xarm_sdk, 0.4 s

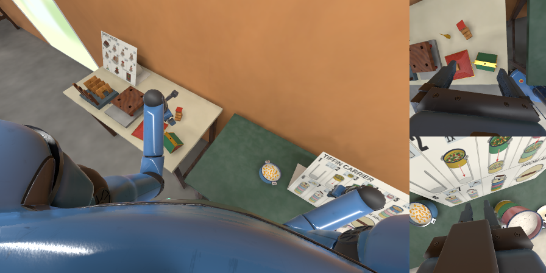R 323 -549 192, 19 -21 -96, -52 -85 8, 29. L 547 301 293, 35 7 -94, -64 -72 -29, 94. Base. Camera 95 12 965, 48 10 -87, 20 -98 0
right.set_servo_cartesian([323.2, -548.9, 192.4, 175.3, -15.7, -30.5])
right.set_gripper_position(260)
left.set_servo_cartesian([546.9, 300.9, 293.4, -162.9, -11.9, -45.2])
left.set_gripper_position(850)
base.move(0.0, 0.0, 0.0)

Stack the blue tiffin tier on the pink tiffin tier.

right.set_servo_cartesian([363.2, -432.0, 164.3, 174.0, -14.9, -1.1])
left.set_servo_cartesian([546.6, 301.3, 293.5, -162.9, -12.0, -45.2])
base.move(-0.1, -0.1, 0.0)
